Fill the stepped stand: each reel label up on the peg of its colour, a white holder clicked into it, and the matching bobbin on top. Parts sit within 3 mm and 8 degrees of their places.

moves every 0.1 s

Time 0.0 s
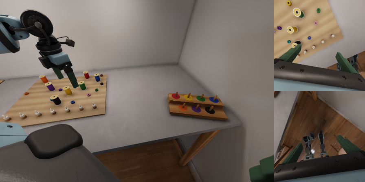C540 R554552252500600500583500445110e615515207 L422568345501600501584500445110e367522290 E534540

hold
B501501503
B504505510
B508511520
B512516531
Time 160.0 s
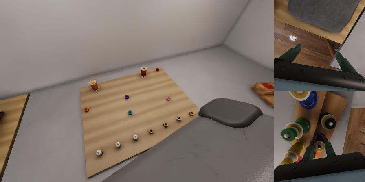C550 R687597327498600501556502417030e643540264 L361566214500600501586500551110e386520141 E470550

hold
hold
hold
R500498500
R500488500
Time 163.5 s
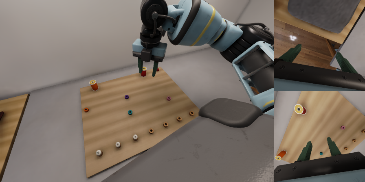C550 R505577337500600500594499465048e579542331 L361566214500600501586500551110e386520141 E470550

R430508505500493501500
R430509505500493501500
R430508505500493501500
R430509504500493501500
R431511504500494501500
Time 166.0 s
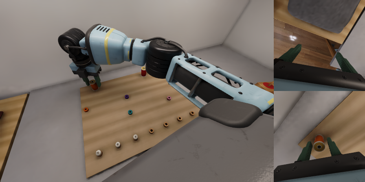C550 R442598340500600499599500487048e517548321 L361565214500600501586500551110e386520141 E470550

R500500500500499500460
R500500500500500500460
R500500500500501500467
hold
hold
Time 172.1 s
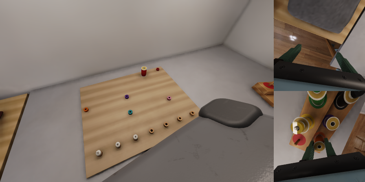C550 R671595326499600501571501430031e644537253 L361565214500600501586500551110e386520141 E470550

R500510500
R500504500
hold
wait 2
R500501500500500500517
hold
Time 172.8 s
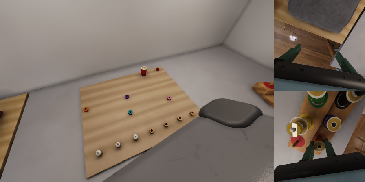C550 R671596326499600501571501430031e644538253 L361565214500600501586500551110e386520141 E470550

hold
hold
R500493500
R500482500
R497470501
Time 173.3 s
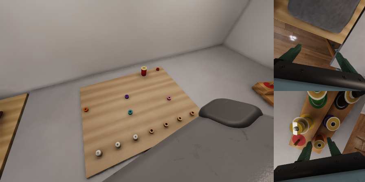C550 R671593326499600501571501430048e643537253 L361565214500600501586500551110e386520141 E470550

R491459503e499491501
R479458506e499492501
R465466509500499500500
R455477512500498500500
R449488514
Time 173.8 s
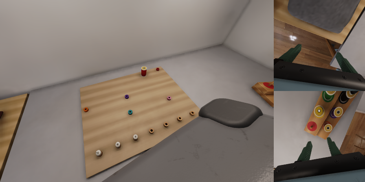C550 R657575329499600501572501431048e643533254 L361565214500600501586500551110e386520141 E470550

R447496514500499500500e500503510
R446501515500498501500
R446503515
R446504514
R446504514500499500500
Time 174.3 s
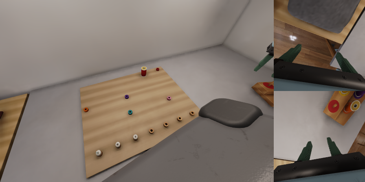C550 R628574337499600500574501433048e642534261 L361565214500600501586500551110e386520141 E470550

R446504515500498500500
R446504515500498501500e494508531
R446504514500498501500
R447503514
R447503514500499500500
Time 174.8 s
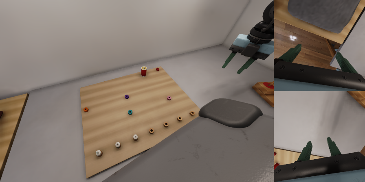C550 R599576344499600500576501435048e638537279 L361565214500600501586500551110e386520141 E470550

R446503514500499500500
R446504514500498501500
R447504514
R447504515500499500500
R446504515500499500500
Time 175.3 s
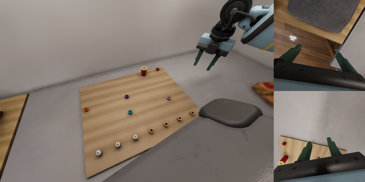C550 R570578351499600500577500437048e626544302 L361565214500600501586500551110e386520141 E470550

R446503514500498500500e466510538
R447503514e463507535
R447503514501498500500e458509534
R446504514e457509530
R446504514500499501500e456502527
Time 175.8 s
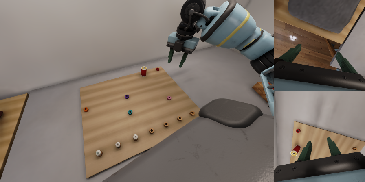C550 R541579359500600500579500439048e604549321 L361565214500600501586500551110e386520141 E470550

R446505514500499501500e456498523
R447506514500498500500e455496520
R449509513e455494517
R453513512500499500500e460497512
R464515510501499501500
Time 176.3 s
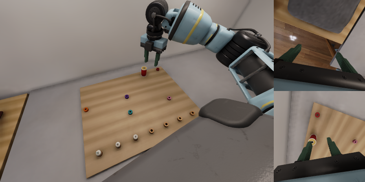C550 R513583366500600499581500441048e580547331 L361565214500600501586500551110e386520141 E470550

R479516506
R491513502500499500500
R498507501
R499503500
hold
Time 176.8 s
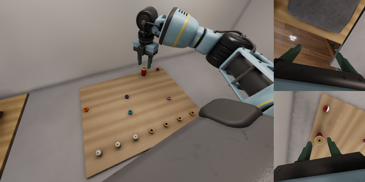C550 R507589367500600499581500442048e574549332 L361565214500600501586500551110e386520141 E470550

hold
hold
R500508500
R500516500
R501520500
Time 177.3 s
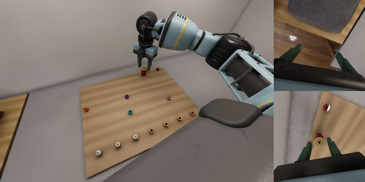C550 R507593367500600499581500442048e575550332 L361565214500600501586500551110e386520141 E470550

R501517500
R500511500
R500506500
hold
hold
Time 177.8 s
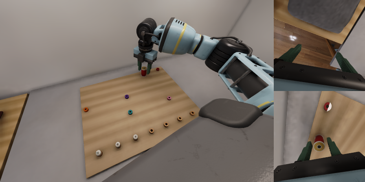C550 R507598367500600499581500442048e575553331 L361565214500600501586500551110e386520141 E470550

R500500500500500500460
R500500500500500500460
R500500500500500500460
hold
hold
hold
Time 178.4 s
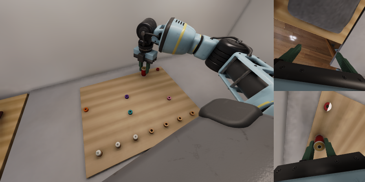C550 R507598367500600499581500442031e575553332 L361565214500600501586500551110e386520141 E470550

R500491500
R502483500
R512481497
R527484495
R541487493500501500500
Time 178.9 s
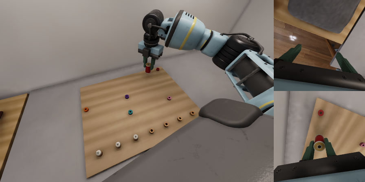C550 R513591366499600500581500442031e581550331 L361565214500600501586500551110e386520141 E470550

R549490491
R552492490
R552493490500500500500
R552493490
R553494491500501500500
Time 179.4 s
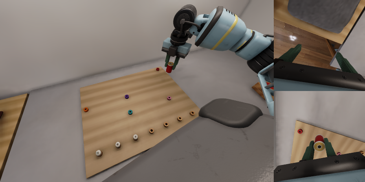C550 R543586361499600500581501441031e605548320 L361565214500600501586500551110e386520141 E470550

R553494491
R552493490
R552493490
R552494490
R552494491
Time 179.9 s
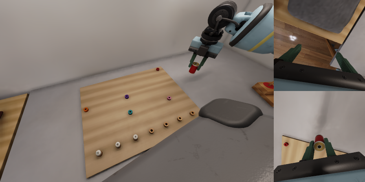C550 R571583356498600500580501440031e624544304 L361565214500600501586500551110e386520141 E470550

R553494491
R553493490500501500500
R552493490
R552493490e516498470
R552494491500501499500e513500472
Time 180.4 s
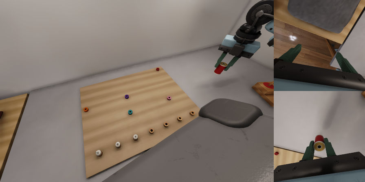C550 R600579351498600501580502440031e636540285 L361565214500600501586500551110e386520141 E470550

R552494491e511498473
R553494490
R553493490
R553493490
R552494490
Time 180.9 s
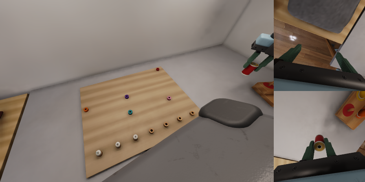C550 R628576346498600501579502439031e641538272 L361565214500600501586500551110e386520141 E470550

R552494490499501500500
R553495491e501490489
R552497491e501492493
R549502491e501498495
R544507492
